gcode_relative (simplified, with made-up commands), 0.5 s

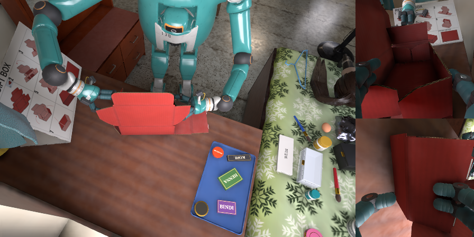R 521 -236 98, 1 66 -75, -12 75 65, 48, tips 0 -33 130, 12 31 130, -12 32 130. L 477 -2 73, 11 -99 -3, -98 -10 -19, 101, tips 0 57 147, 12 -58 149, -12 -66 147. Base. Camera 966 -8 796, -51 4 -86, -3 100 6

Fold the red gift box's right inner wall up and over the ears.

T1 G91 G1 X-6.8 Y26.9 Z-23.8 A1.7 B5.0 C0.1 S48.4
T1 M100 (index) 0.0 0.6 1.0
T2 G91 G1 X0.0 Y0.0 Z0.0 A0.0 B0.0 C0.0 S100.4
T2 M100 (thumb) 0.0 4.5 -1.0
T2 M100 (index) 0.0 -2.5 -1.1
T2 M100 (middle) 0.0 -1.5 -1.0
